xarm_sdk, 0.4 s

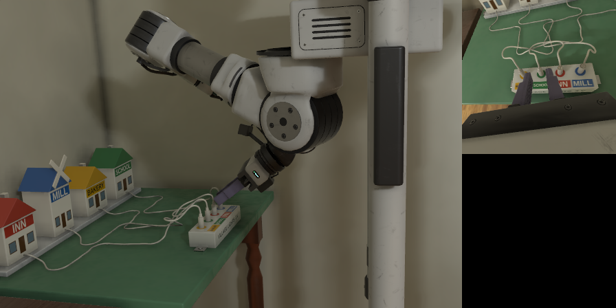R 450 -268 891, 80 6 -59, 7 -100 0, 25. Base. Camera 140 904 1251, 23 -95 -21, -97 -22 -6
arm.set_servo_cartesian([450.5, -268.0, 891.2, 179.9, -53.7, 4.0])
arm.set_gripper_position(195)
base.move(0.0, 0.0, 0.0)

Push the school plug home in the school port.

arm.set_servo_cartesian([444.1, -267.9, 955.4, 180.3, -37.2, 4.0])
